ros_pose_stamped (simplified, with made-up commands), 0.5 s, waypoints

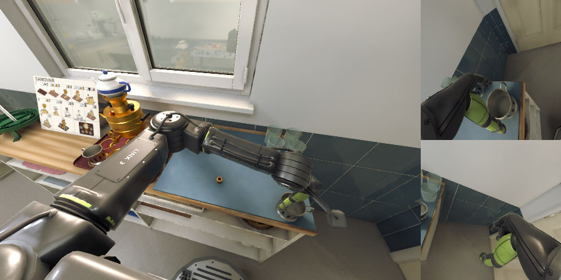R 341 -442 302, -1 -1 -100, 88 -48 0, 38, tips 15 10 124, 15 84 125, 6 43 74, -10 40 66, -22 39 60. L 367 -195 98, 0 0 -100, -60 80 0, 96, tips 15 10 123, 24 -103 125, 7 -104 125, -10 -40 66, -21 -39 59. Base. Head 14 43. Camera 101 17 545, 71 18 -68, 25 -97 0
right_pose: {position: {x: 0.3408, y: -0.4419, z: 0.3024}, orientation: {x: 0.861, y: 0.508, z: -0.005, w: 0.001}}
right_gripper: {position: 0.0379}
right_thumb: {thumb_x: 0.0155, thumb_y: 0.0104, thumb_z: 0.1240}
right_index: {index_x: 0.0152, index_y: 0.0835, index_z: 0.1252}
right_middle: {middle_x: 0.0063, middle_y: 0.0432, middle_z: 0.0744}
right_ring: {ring_x: -0.0099, ring_y: 0.0404, ring_z: 0.0661}
right_little: {little_x: -0.0216, little_y: 0.0393, little_z: 0.0598}
left_pose: {position: {x: 0.3668, y: -0.1948, z: 0.0977}, orientation: {x: -0.318, y: 0.948, z: 0.000, w: 0.002}}
left_gripper: {position: 0.0960}
left_thumb: {thumb_x: 0.0146, thumb_y: 0.0101, thumb_z: 0.1234}
left_index: {index_x: 0.0236, index_y: -0.1032, index_z: 0.1249}
left_middle: {middle_x: 0.0065, middle_y: -0.1039, middle_z: 0.1251}
left_ring: {ring_x: -0.0098, ring_y: -0.0401, ring_z: 0.0656}
left_little: {little_x: -0.0210, little_y: -0.0392, little_z: 0.0595}
base: {forward: 0.0000, left: 0.0000, turn_left: 0.000}
head: {pan: 0.249, tilt: 0.749}

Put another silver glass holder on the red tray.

right_pose: {position: {x: 0.3409, y: -0.4417, z: 0.3025}, orientation: {x: 0.861, y: 0.508, z: -0.005, w: 0.001}}
right_gripper: {position: 0.0381}
right_thumb: {thumb_x: 0.0154, thumb_y: 0.0105, thumb_z: 0.1240}
right_index: {index_x: 0.0154, index_y: 0.0832, index_z: 0.1252}
right_middle: {middle_x: 0.0064, middle_y: 0.0432, middle_z: 0.0746}
right_ring: {ring_x: -0.0099, ring_y: 0.0405, ring_z: 0.0656}
right_little: {little_x: -0.0214, little_y: 0.0393, little_z: 0.0599}
left_pose: {position: {x: 0.3655, y: -0.1939, z: 0.0674}, orientation: {x: -0.314, y: 0.949, z: 0.001, w: 0.001}}
left_gripper: {position: 0.0734}
left_thumb: {thumb_x: 0.0147, thumb_y: -0.0042, thumb_z: 0.1243}
left_index: {index_x: 0.0235, index_y: -0.0894, index_z: 0.1251}
left_middle: {middle_x: 0.0065, middle_y: -0.0934, middle_z: 0.1251}
left_ring: {ring_x: -0.0098, ring_y: -0.0400, ring_z: 0.0657}
left_little: {little_x: -0.0209, little_y: -0.0395, little_z: 0.0592}
base: {forward: 0.0000, left: 0.0001, turn_left: 0.000}
head: {pan: 0.248, tilt: 0.749}
